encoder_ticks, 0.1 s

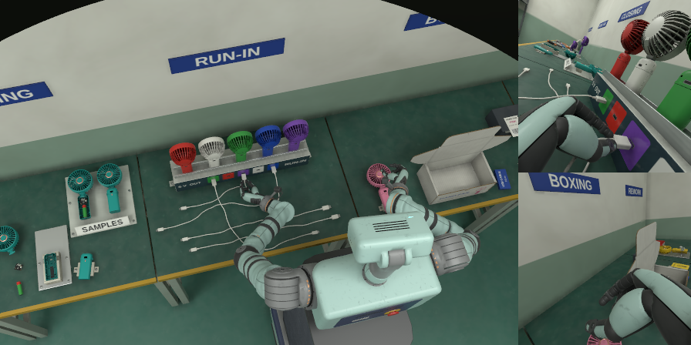R joints 8 40 -31 144 117 126 -96, 390 -248 256, 75 25 -62, 31 -95 -1, 14, tips 13 21 105, 13 58 105, 6 37 62. L joints 31 20 -62 65 110 102 -18, 533 235 52, 96 6 -29, 6 -100 0, 0, tips 10 -34 103, 13 -48 105, 5 -38 54. Torso joints 373. Base. Camera -228 397 1894, 39 -11 -91, -23 -97 2
2139,2505,1696,3683,3385,3477,960,14,13,21,105,13,58,105,6,37,62,2401,2277,1346,2782,3298,3209,1843,0,10,-34,103,13,-48,105,5,-38,54,373,0,0,2048

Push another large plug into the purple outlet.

2140,2504,1697,3679,3389,3474,962,14,13,21,105,13,58,105,6,37,61,2413,2266,1350,2754,3309,3190,1855,0,13,-39,102,14,-41,103,5,-37,54,373,0,0,2048
